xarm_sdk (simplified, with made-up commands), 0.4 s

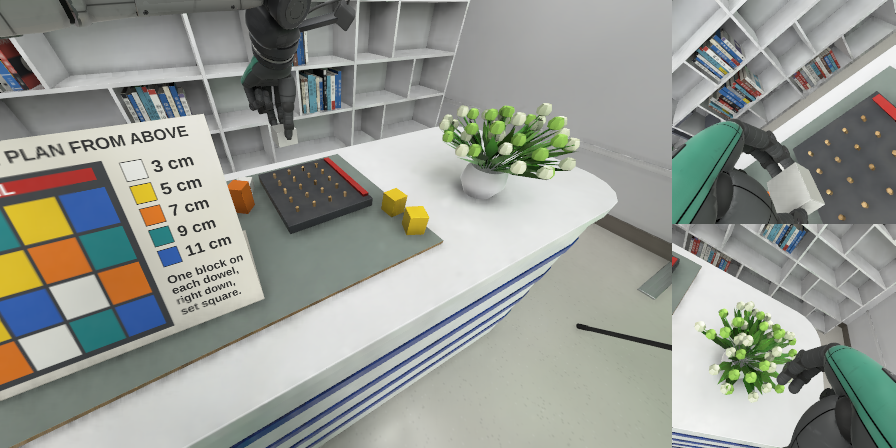R 579 -471 401, -1 1 -100, 98 20 -1, 63, tips 15 8 125, 24 86 126, 6 85 125, -10 40 66, -21 39 59. L 728 102 210, 0 0 -100, -87 -49 0, 35, tips 16 -22 124, 24 -71 125, 6 -71 125, -10 -43 56, -22 -42 51. Base. Head 0 22. Camera 246 -3 385, 75 0 -67, 0 -100 0
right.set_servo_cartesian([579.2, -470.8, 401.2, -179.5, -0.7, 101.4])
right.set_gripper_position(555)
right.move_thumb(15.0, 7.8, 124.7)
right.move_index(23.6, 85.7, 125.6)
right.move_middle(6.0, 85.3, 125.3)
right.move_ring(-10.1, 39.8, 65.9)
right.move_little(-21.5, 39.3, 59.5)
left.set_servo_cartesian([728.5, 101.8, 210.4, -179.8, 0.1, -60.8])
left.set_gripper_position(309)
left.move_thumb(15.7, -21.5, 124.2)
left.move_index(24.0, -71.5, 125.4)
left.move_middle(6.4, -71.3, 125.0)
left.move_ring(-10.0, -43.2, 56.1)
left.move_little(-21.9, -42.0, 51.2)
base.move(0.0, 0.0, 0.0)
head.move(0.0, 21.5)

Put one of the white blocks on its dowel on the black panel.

right.set_servo_cartesian([579.0, -467.7, 402.5, -179.4, -0.5, 101.4])
right.set_gripper_position(557)
right.move_thumb(15.0, 7.6, 124.7)
right.move_index(23.7, 85.3, 125.5)
right.move_middle(6.0, 85.5, 125.3)
right.move_ring(-10.2, 40.2, 65.0)
right.move_little(-20.8, 39.3, 58.9)
left.set_servo_cartesian([728.7, 104.7, 210.5, -179.9, -0.1, -60.8])
left.set_gripper_position(173)
left.move_thumb(15.7, -40.5, 120.2)
left.move_index(23.0, -62.5, 123.4)
left.move_middle(5.8, -61.9, 122.1)
left.move_ring(-10.3, -42.8, 56.0)
left.move_little(-21.4, -41.6, 51.3)
base.move(9.0, -23.2, -0.6)
